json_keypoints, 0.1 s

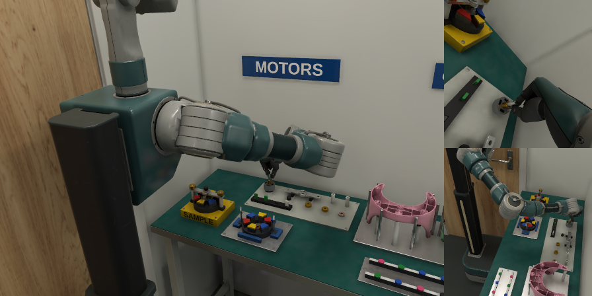R 630 -101 61, 23 2 -97, 12 99 5, 0, tips 15 40 125, 17 51 126, 7 43 73, -10 40 65, -21 39 59. Base. Camera -541 -541 737, 80 44 -41, 46 -89 -7
{"arm": {"points": [601.7, -103.8, 178.1, 628.4, -110.7, 60.8, 630.9, -90.9, 61.9], "thumb": [15.0, 40.3, 124.5], "index": [17.4, 51.1, 125.6], "middle": [6.5, 43.2, 73.4], "ring": [-10.3, 40.1, 65.5], "little": [-21.3, 39.0, 59.0]}, "base": [0.0, 0.0, 0.000]}

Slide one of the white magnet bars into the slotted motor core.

{"arm": {"points": [600.6, -104.0, 168.6, 627.1, -111.2, 51.3, 629.6, -91.1, 52.4], "thumb": [16.5, 52.7, 120.6], "index": [18.8, 38.8, 121.1], "middle": [6.5, 43.2, 70.4], "ring": [-10.3, 40.1, 62.9], "little": [-20.3, 38.9, 56.0]}}
